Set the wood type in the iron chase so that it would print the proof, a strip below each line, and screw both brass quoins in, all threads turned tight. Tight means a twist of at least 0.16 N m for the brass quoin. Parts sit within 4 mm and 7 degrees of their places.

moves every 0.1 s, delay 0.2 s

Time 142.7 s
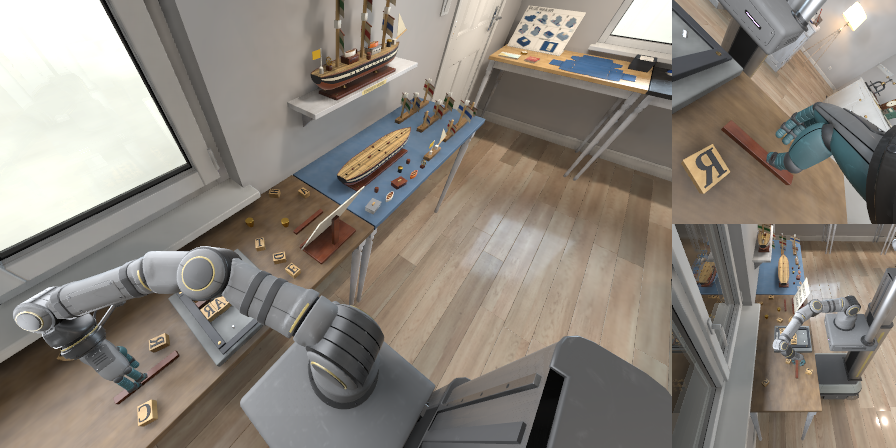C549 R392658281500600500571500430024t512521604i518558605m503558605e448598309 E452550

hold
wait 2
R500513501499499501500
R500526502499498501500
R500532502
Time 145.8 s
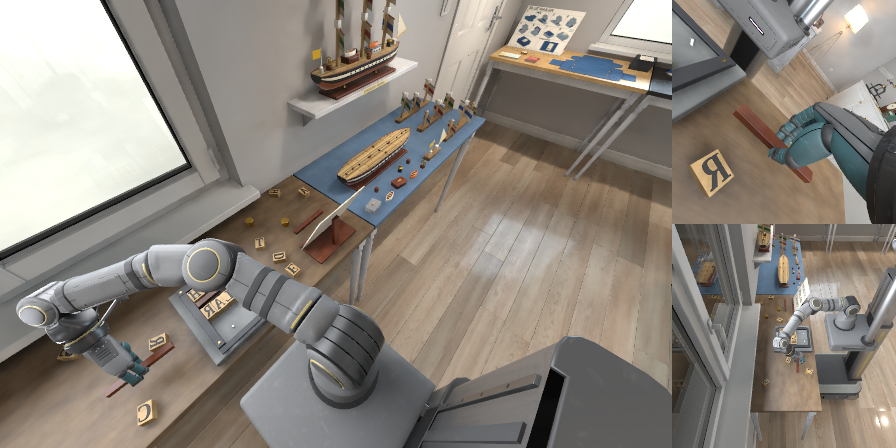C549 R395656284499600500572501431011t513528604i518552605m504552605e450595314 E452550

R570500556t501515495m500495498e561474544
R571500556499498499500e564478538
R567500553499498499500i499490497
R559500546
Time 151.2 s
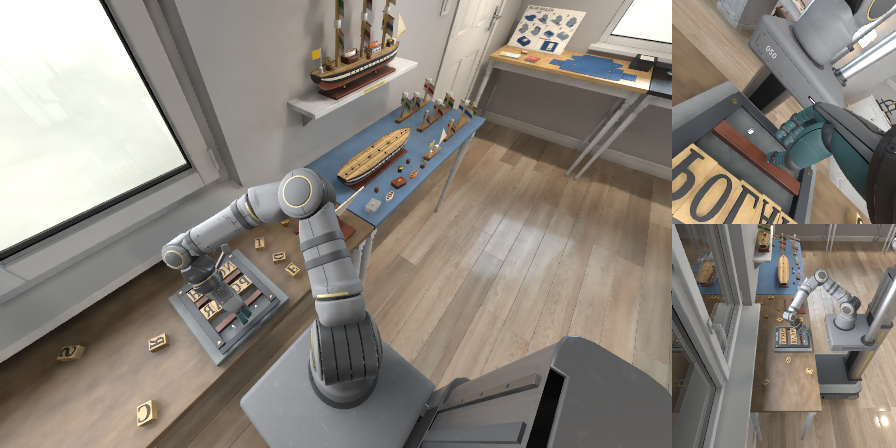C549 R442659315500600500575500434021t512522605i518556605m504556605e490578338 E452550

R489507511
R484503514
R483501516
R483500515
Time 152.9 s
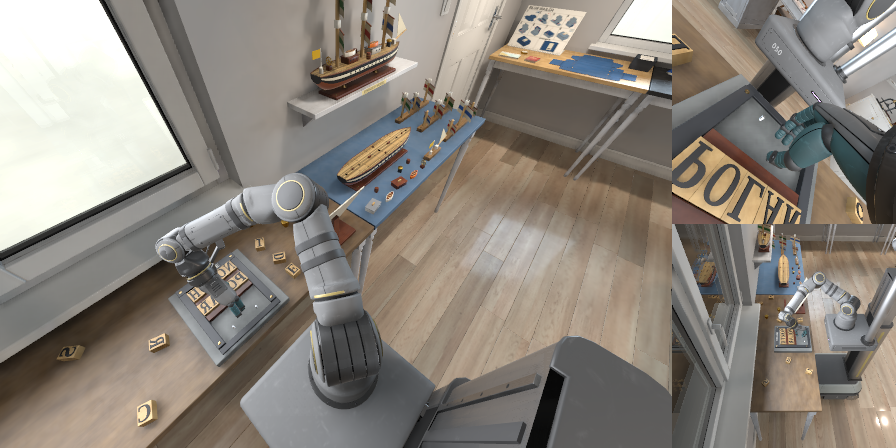C549 R436660320500600500575500434020t513523605i518556605m504556605e486581338 E452550

hold
hold
hold
R501500500 B500497500
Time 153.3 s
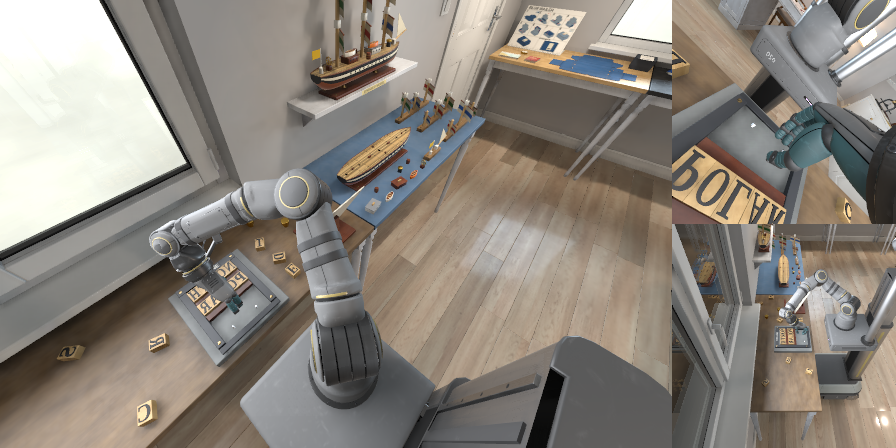C549 R436653320500600501575501434020t513523605i518556605m504556605e488579337 E452550

B500487500
B500472500
R502499502499500500500 B500458500
B500448500
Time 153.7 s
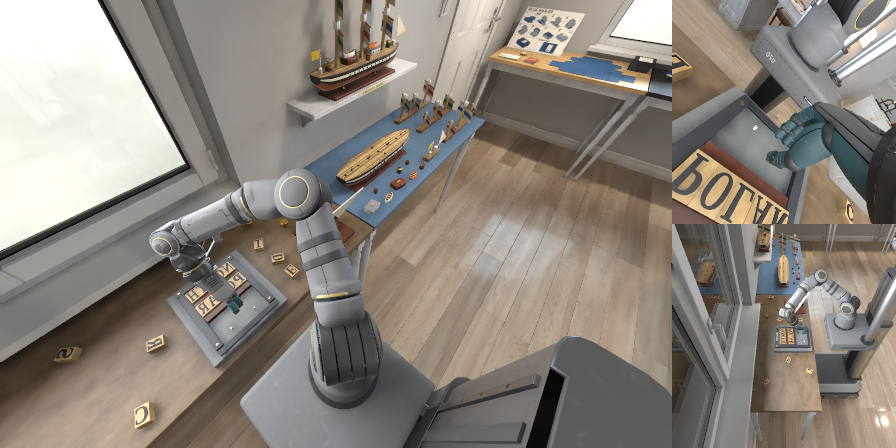C549 R437653320500600501575501434020t513523605i518556605m504556605e488578337 E452550

B500441500
B500437500
B500437500
B499441500
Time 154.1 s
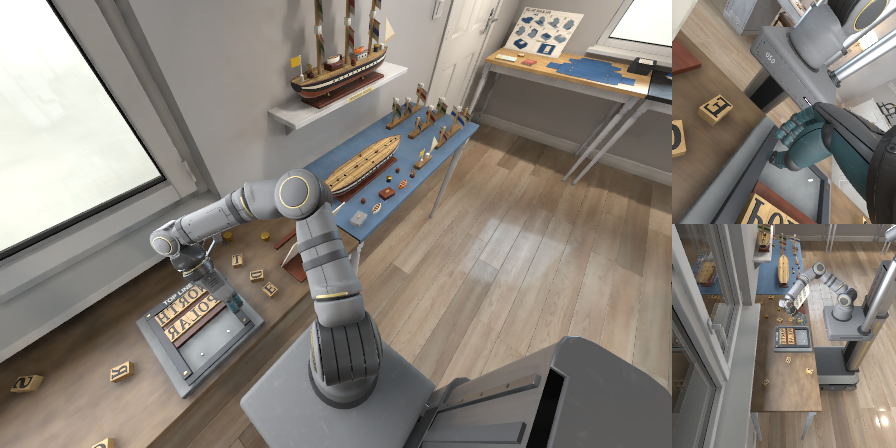C549 R437653320500600500575500434020t513523605i518556605m504556605e486579335 E452550

B499449500
B500461499
B500475499
B500489500
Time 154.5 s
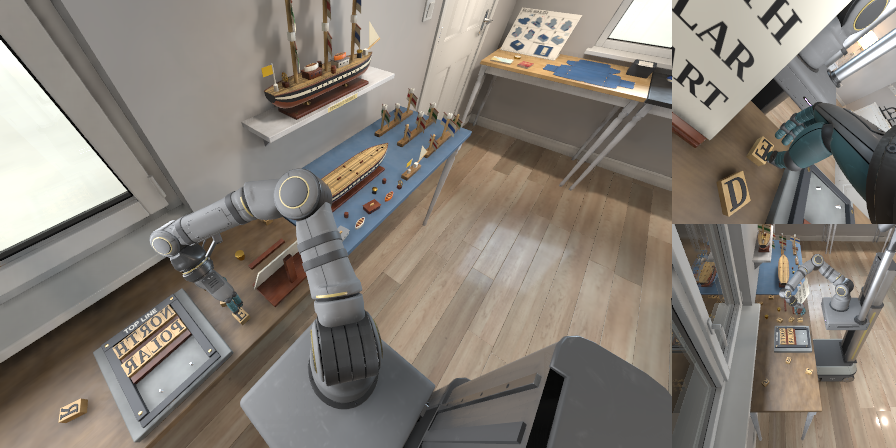C549 R436653319500600500575500434020t513523605i518556605m504556605e486579335 E452550

hold
hold
hold
hold
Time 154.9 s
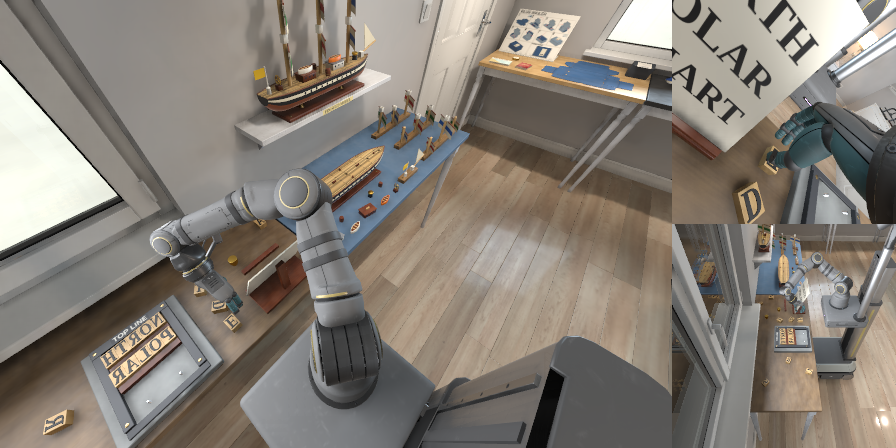C549 R437653320500600500575500434020t513523605i518556605m504556605e488579338 E452550

R495502504t500498500i500502500m500502500
R488503509
R479503521500499500500i500502500
R473502534500498500500
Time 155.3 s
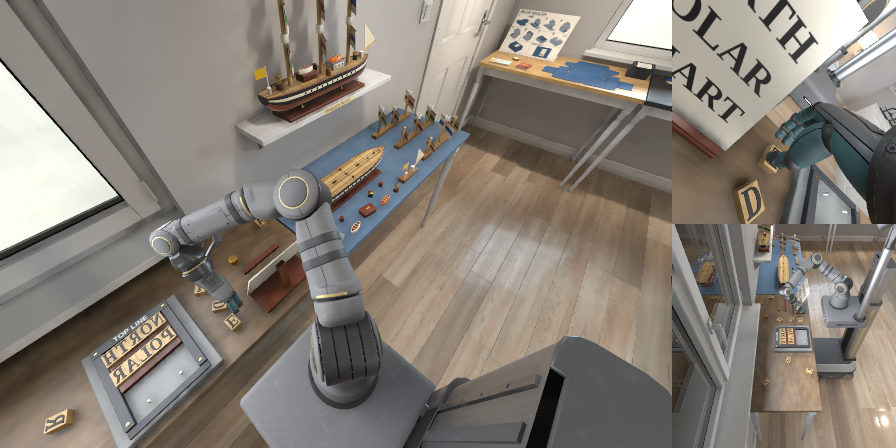C549 R436654320500600500575500434022t513522605i518556605m504557605e487579338 E452550

R480501551500497500500
R492501564
R511502572
R525504571501499500500
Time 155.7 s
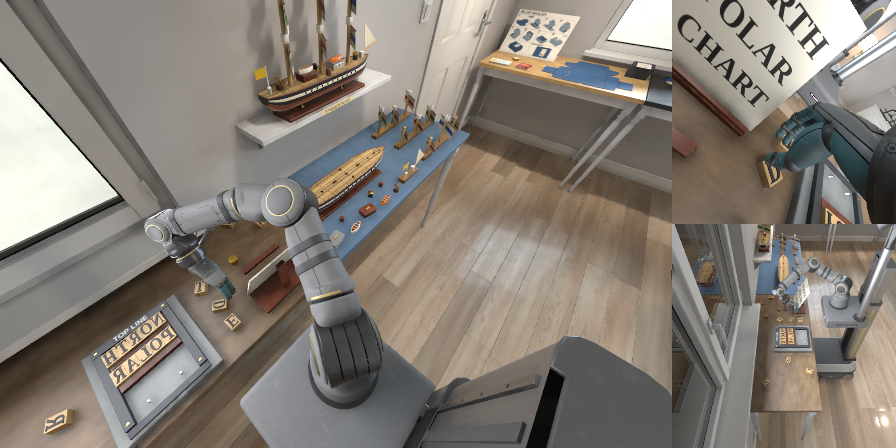C549 R429654332500600500576500435024t513521605i518558605m504558605e481584338 E452550

R534507564
R536509554
R530508540
R522506527
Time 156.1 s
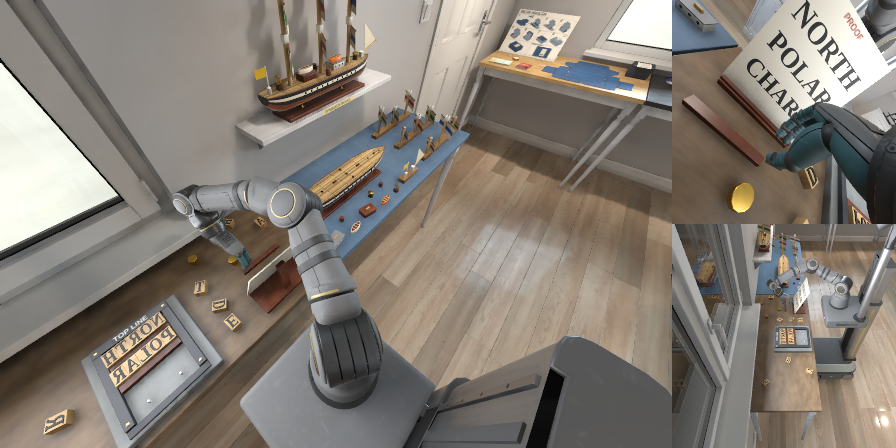C549 R436656354500600500577500436024t513521605i518558605m504558605e482588340 E452550

R512503514
R506501507
R502500502e503503502
hold
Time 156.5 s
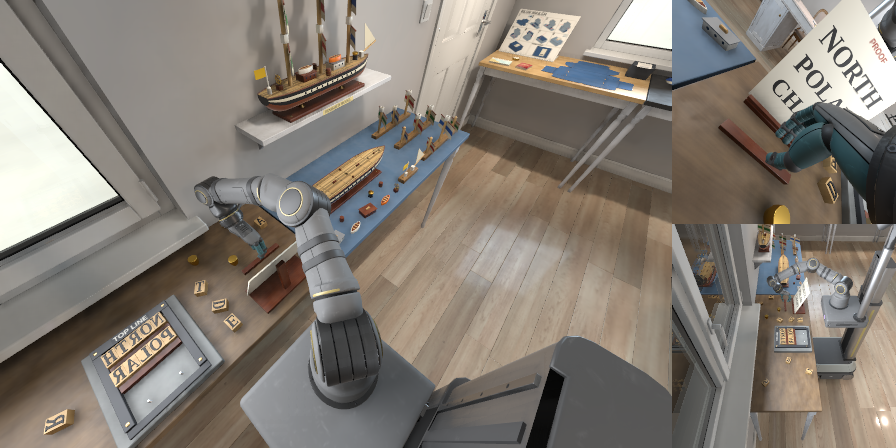C549 R442658363500600500577500436024t513521605i518558605m504558605e486590342 E452550

hold
hold
hold
R499514500
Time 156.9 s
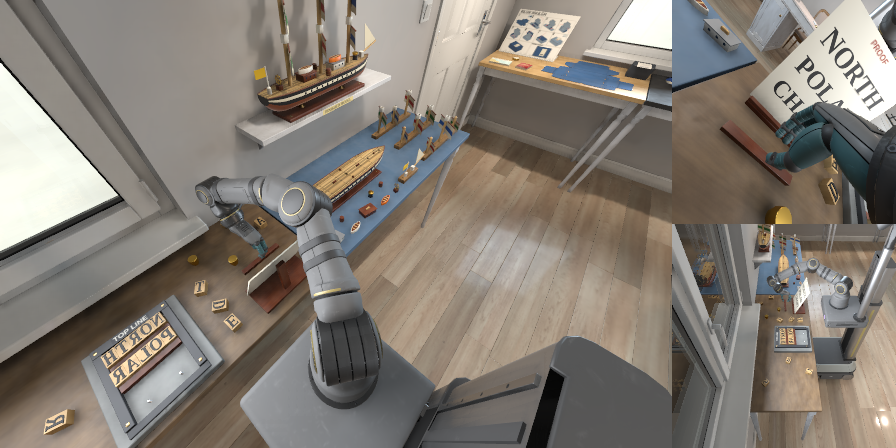C549 R443658363500600500577500436024t513521605i518558605m504558605e487590342 E452550

R498528500
R498534500
R499529500
R500518500
Rt500504500i500497500m500498500
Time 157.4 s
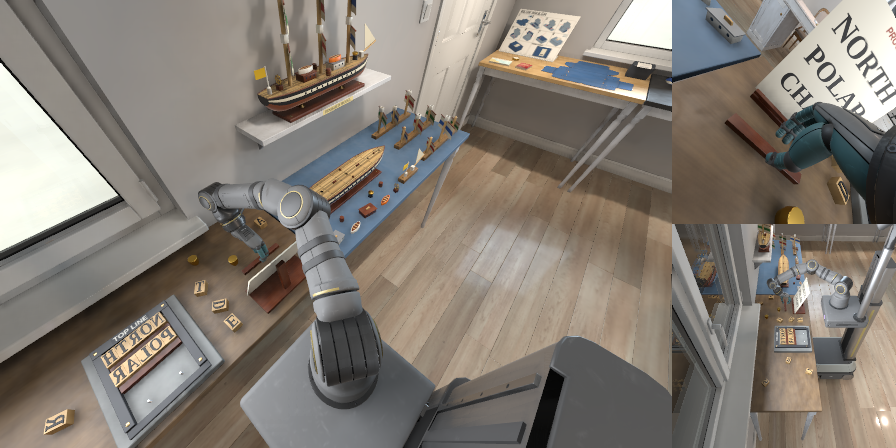C549 R443665363500600500577500436024t513521605i518558605m504558605e486594343 E452550

Rt500506500i500495500m500496500
Rt500506500i500495500m500496500
R500501500499500500500t500507499i500494500m500496500
Rt500505499i500498500
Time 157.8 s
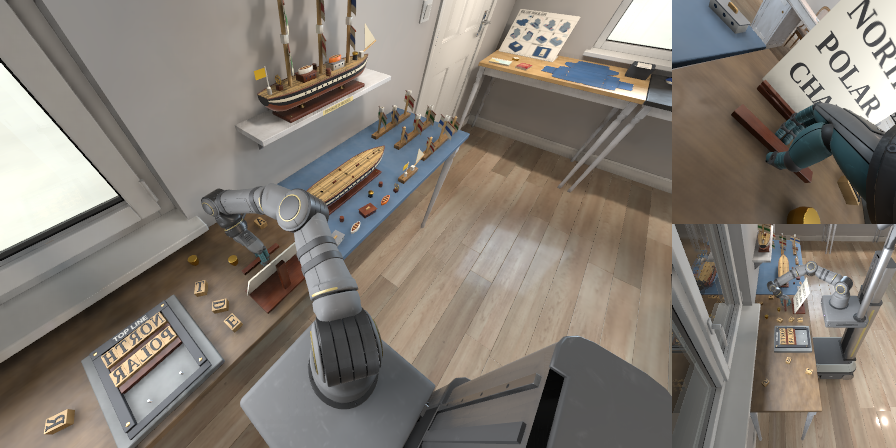C549 R442669363500600500577500436021t512522605i518556605m504556605e485596343 E452550

Rt501516495i499492497m500496499
Rt502522492i499488495m500495498
Rm500495498
Ri499487495m500494497
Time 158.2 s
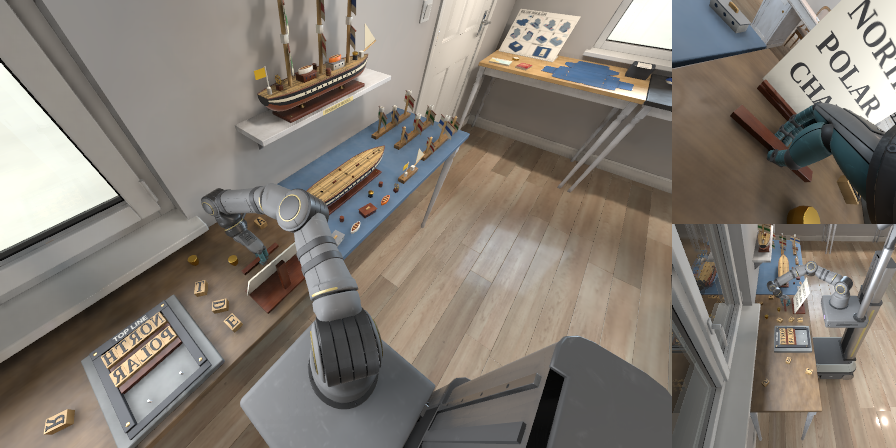C549 R442669363500600500577500436013t512526605i518551605m504552605e485596343 E452550

Rt503520492
Rt503520493
Rt503519493
R501499500
